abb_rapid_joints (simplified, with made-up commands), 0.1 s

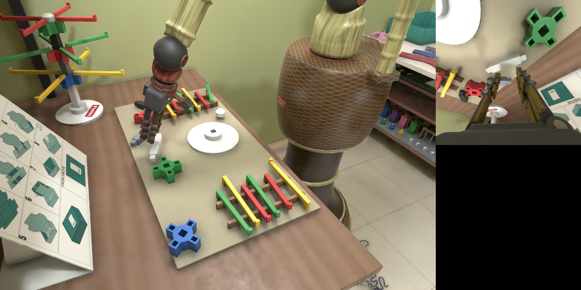R joints -17 36 25 86 -39 26 87, 693 125 96, 27 -21 -94, 59 81 -1, 39. Torso joints 261. Base. Camera 685 897 634, -20 -76 -62, -97 25 0
MoveAbsJ [-17.1,36.4,24.6,85.8,-38.6,26.1,86.9], v10, fine, tool0;
g_MoveTo 38.9;
Set_torso [260.8];
Set_base [0.0,0.0,0.0];

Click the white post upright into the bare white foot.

MoveAbsJ [-14.3,36.0,21.8,91.0,-32.5,18.1,61.1], v300, fine, tool0;
